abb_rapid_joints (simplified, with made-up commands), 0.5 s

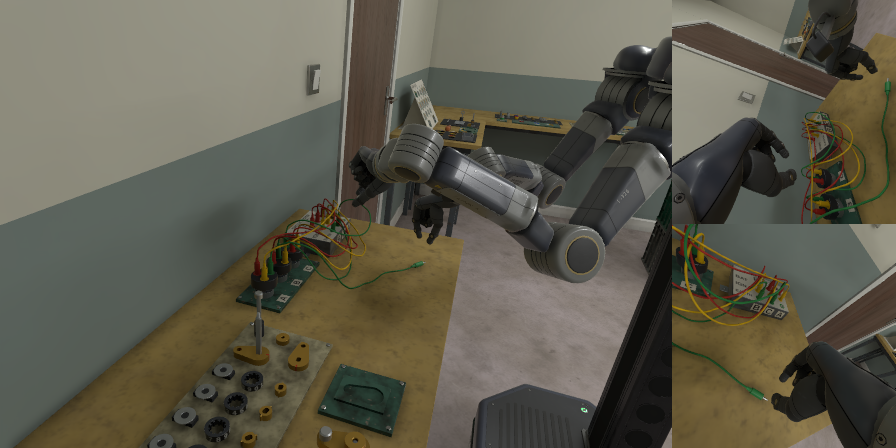R joints -41 45 -20 61 -25 -103 84, 486 112 883, 1 -1 -100, 83 -56 2, 9, tips 15 30 124, 15 64 125, 6 44 75, -10 40 66, -21 39 59. L joints 46 53 -24 67 80 -89 -94, 603 321 1035, 57 -19 -80, -15 94 -32, 8, tips 15 -30 125, 16 -64 125, 7 -43 74, -10 -40 66, -21 -39 60. Torso joints 602. Base. Camera 384 1116 1333, 29 -87 -40, -94 -34 6
T_ROB_R: MoveAbsJ [-41.4,45.1,-19.5,61.1,-25.1,-102.8,83.6], v10, fine, tool0;
T_ROB_R: g_MoveTo 8.8;
T_ROB_R: Set_thumb [14.8,29.8,124.3];
T_ROB_R: Set_index [15.1,63.6,125.2];
T_ROB_R: Set_middle [6.1,43.5,74.6];
T_ROB_R: Set_ring [-9.7,40.4,66.1];
T_ROB_R: Set_little [-21.5,39.2,59.3];
T_ROB_L: MoveAbsJ [46.0,52.7,-23.7,67.4,80.3,-88.7,-94.3], v10, fine, tool0;
T_ROB_L: g_MoveTo 8.3;
T_ROB_L: Set_thumb [14.6,-30.2,124.6];
T_ROB_L: Set_index [15.7,-63.6,125.1];
T_ROB_L: Set_middle [6.5,-43.4,73.9];
T_ROB_L: Set_ring [-9.8,-40.1,65.7];
T_ROB_L: Set_little [-21.5,-38.8,59.8];
Set_torso [602.2];
Set_base [0.0,0.0,0.0];

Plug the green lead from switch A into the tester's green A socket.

T_ROB_R: MoveAbsJ [-42.8,42.8,-19.3,51.1,-25.2,-92.9,90.2], v150, fine, tool0;
T_ROB_R: g_MoveTo 9.2;
T_ROB_R: Set_thumb [14.7,30.0,124.3];
T_ROB_R: Set_index [15.3,64.5,125.3];
T_ROB_R: Set_middle [5.9,43.4,74.8];
T_ROB_R: Set_ring [-9.7,40.4,66.2];
T_ROB_R: Set_little [-21.3,38.9,59.0];
T_ROB_L: MoveAbsJ [46.0,52.7,-23.8,67.3,80.3,-88.7,-94.4], v10, fine, tool0;
T_ROB_L: g_MoveTo 8.5;
T_ROB_L: Set_thumb [14.6,-30.3,124.6];
T_ROB_L: Set_index [15.6,-63.5,125.1];
T_ROB_L: Set_middle [6.2,-43.6,73.6];
T_ROB_L: Set_ring [-9.9,-40.1,65.7];
T_ROB_L: Set_little [-21.3,-38.8,59.8];
Set_base [-0.2,-0.3,0.0];
